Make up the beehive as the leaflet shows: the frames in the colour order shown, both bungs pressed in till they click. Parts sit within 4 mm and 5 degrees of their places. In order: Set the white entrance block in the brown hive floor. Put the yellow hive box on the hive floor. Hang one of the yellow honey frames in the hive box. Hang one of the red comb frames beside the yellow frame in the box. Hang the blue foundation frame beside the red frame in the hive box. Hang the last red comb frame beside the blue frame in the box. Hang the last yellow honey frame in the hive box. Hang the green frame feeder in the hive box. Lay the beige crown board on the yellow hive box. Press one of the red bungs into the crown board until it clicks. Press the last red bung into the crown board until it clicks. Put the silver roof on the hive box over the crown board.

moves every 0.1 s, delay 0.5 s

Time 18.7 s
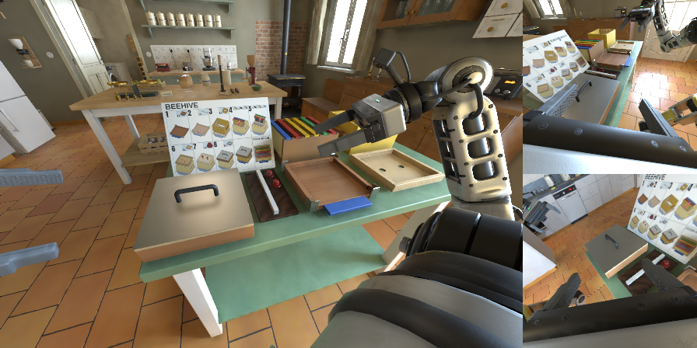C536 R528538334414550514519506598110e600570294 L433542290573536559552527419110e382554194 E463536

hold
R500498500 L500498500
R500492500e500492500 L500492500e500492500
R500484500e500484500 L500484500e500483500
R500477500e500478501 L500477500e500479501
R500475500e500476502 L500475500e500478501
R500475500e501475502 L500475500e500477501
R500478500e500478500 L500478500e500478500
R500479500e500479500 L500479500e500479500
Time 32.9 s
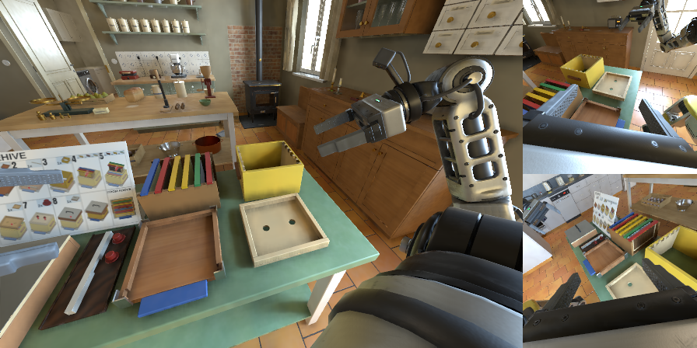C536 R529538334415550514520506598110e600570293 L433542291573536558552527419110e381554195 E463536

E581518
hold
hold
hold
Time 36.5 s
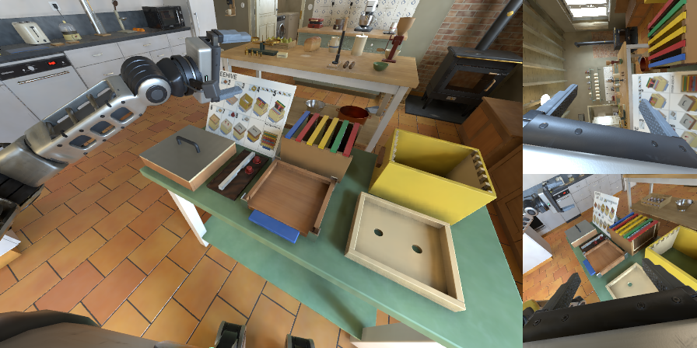C546 R596535283450550571584506554110e616566203 L489529371571503570474594523110e395552292 E509546

L512494488537498523500
L514500485537499524500
L516506484536500525500
L517511484535501526500e503501502
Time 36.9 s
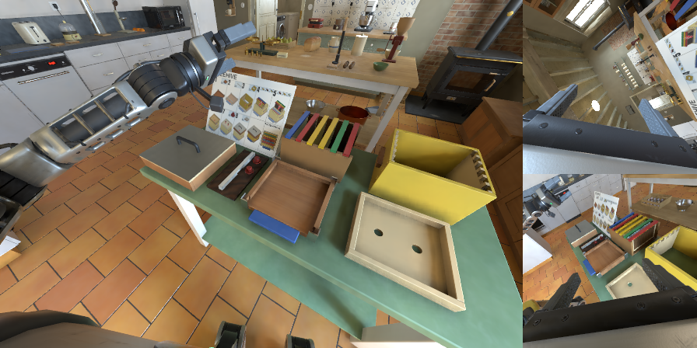C546 R596535283450550571584506554110e616566203 L489520373569482570450558564110e396553293 E509546

L517517484534501527500e503502502
L519527484537501531500e502502501
L516531488535502529500e502502501
L512533491532502528500e502502501
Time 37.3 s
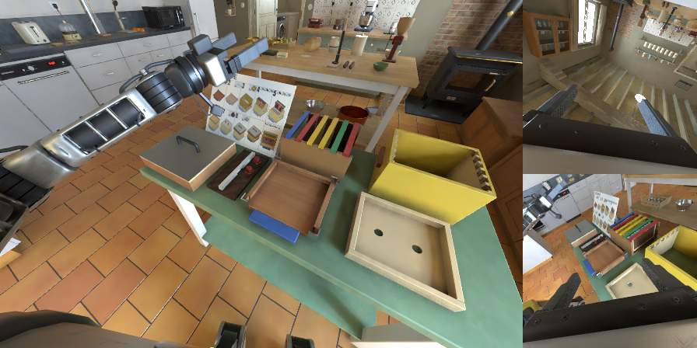C546 R596535283450550571584506554110e616566203 L494517368577471557439495579110e397554293 E509546

L509537493530502529500e502501501
L506539497528502529500e502501501
L502541500527502529500e502501501
L499542503525502529500e502501501
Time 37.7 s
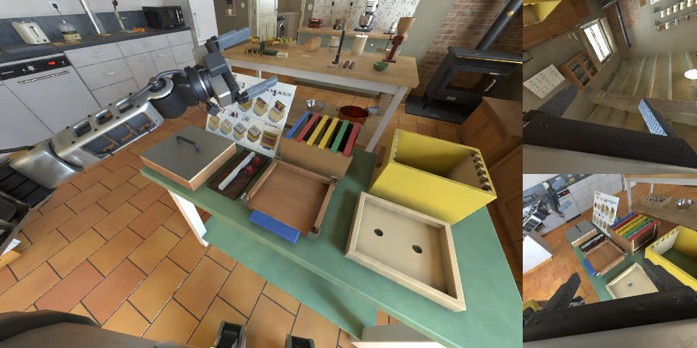C546 R596535283450550571584506554110e616566203 L501525361588478542455434560110e398554294 E509546

L495541506524502529500e502501501
L491540508522502528500e502502501
L487538511521502527500e501501501
L485534513519502526500e501500501
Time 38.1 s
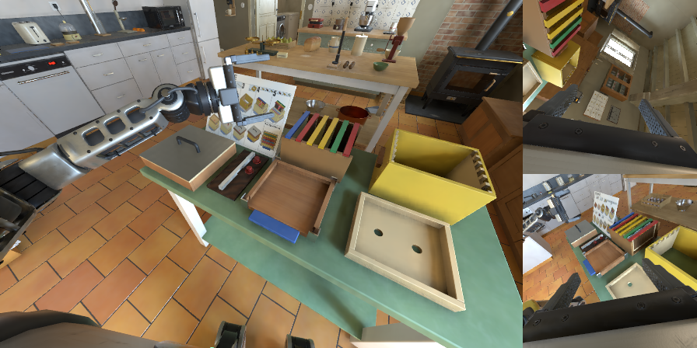C546 R596535283450550571584506554110e616567203 L505540358594501534493403522110e399555294 E509546

L483530513518502526500e502501501
L481528514516501525500e502501501
L480525515514500523500e501500501
L480521515513500521500e501500501
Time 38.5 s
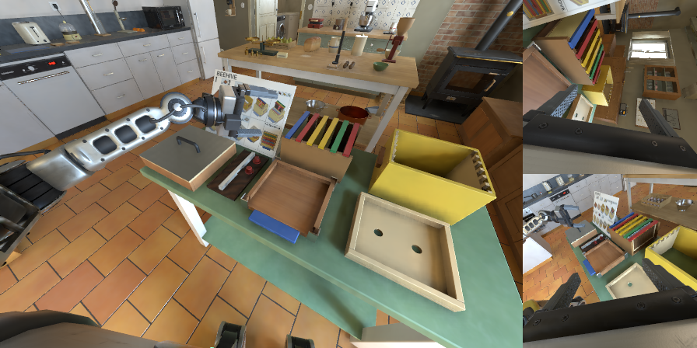C546 R596535283450550571584506554110e616567203 L503559360589528536536408485110e400556295 E509546

L480518513512501520500e502501501
L481515512511500519500e501501500
L482512512510500517500e501500501
L483509511508500515500e501500501
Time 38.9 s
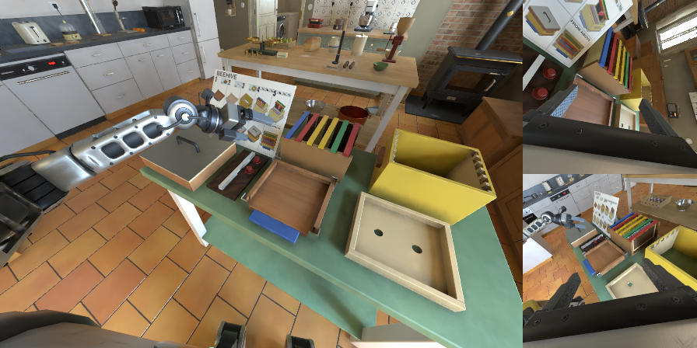C546 R596535283450550571584506554110e616566203 L496573366574550545566436461110e401557295 E509546

L484507510507499513500e501501500
L486506508506499511500e501501500
L489504506504500509500e501500501
L491503505503500508500e501500501
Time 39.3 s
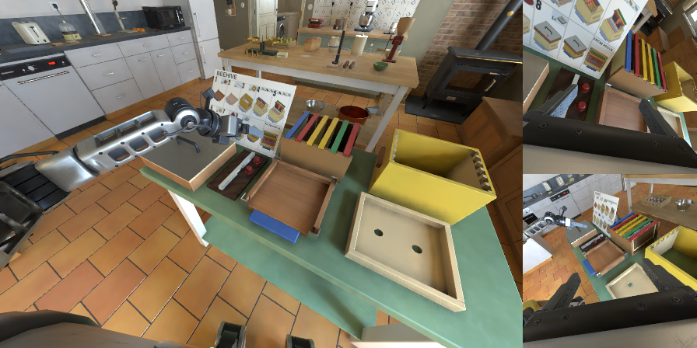C546 R596535283450550571584506554110e616566203 L487581372557561555581467451110e401557295 E509546

L494502504503500506500
L496501503
L498500501501499501500
hold
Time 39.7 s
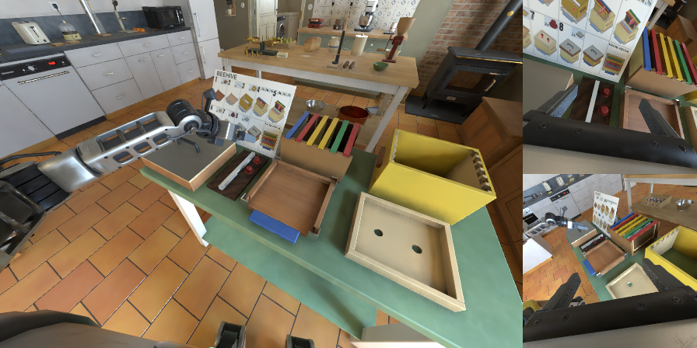C546 R596535283450550571584506554110e616567203 L480584376544564562586490449110e401557295 E509546

L500500500500500500500
hold
L500500500500500500486
L501508499
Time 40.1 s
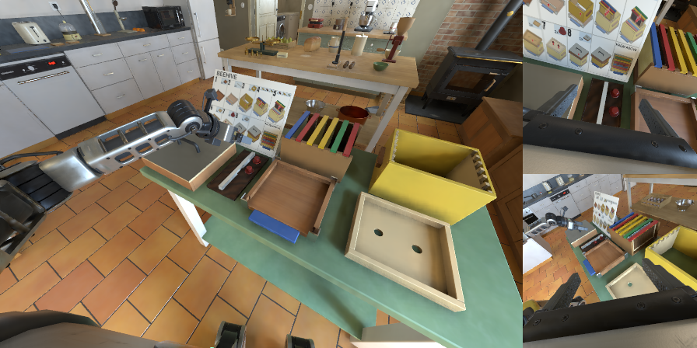C546 R596535283450550571584506554110e616566203 L478585378539566565586499449110e402557296 E509546

L501519499500500500460
L500533500499500500460
L500545500500500500473
L500549499
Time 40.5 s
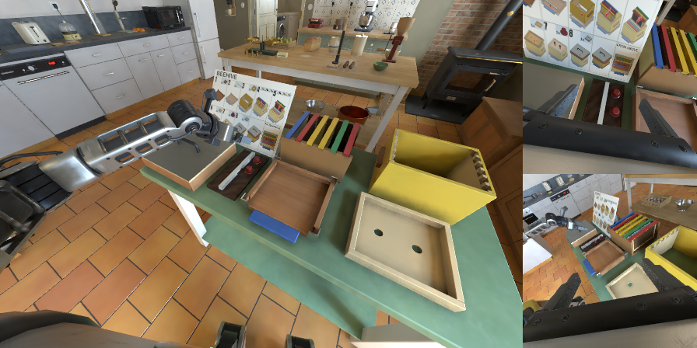C546 R596535283450550571584506554110e616566203 L477585378538566565586500449110e402557296 E509546

L501546499
L500536499500500500500
L500525499
L500514500
